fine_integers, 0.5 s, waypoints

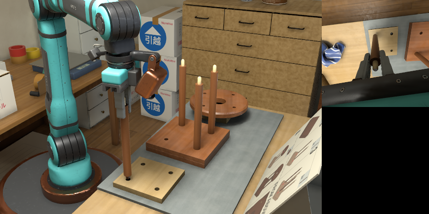R 602 -199 235, 0 0 -100, -29 96 0, 21. Camera 1195 -793 659, -56 70 -45, 78 62 -1
60213,-19906,23541,4650,-31059,-35,2087

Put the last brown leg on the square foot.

59487,-14468,28752,19332,-24744,-19,0
